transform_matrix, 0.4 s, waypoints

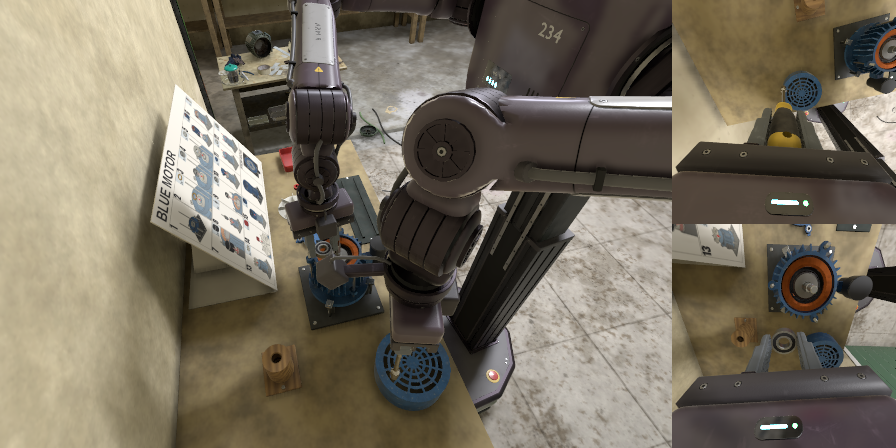R 473 -6 280, 0 0 -100, -100 0 0, 34. L 444 243 388, -1 0 -100, -42 -91 1, 32. Base. Camera 582 399 821, -21 -63 -75, -93 36 -3
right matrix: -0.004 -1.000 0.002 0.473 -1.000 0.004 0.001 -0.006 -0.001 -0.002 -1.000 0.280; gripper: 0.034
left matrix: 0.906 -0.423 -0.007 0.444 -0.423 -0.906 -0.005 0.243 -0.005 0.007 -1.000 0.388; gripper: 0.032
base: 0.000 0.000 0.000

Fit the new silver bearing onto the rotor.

right matrix: -0.003 -1.000 0.000 0.474 -1.000 0.003 -0.002 -0.003 0.002 0.000 -1.000 0.279; gripper: 0.000
left matrix: 0.907 -0.422 -0.010 0.447 -0.422 -0.907 -0.008 0.246 -0.006 0.011 -1.000 0.387; gripper: 0.000
base: -0.046 -0.004 -0.117
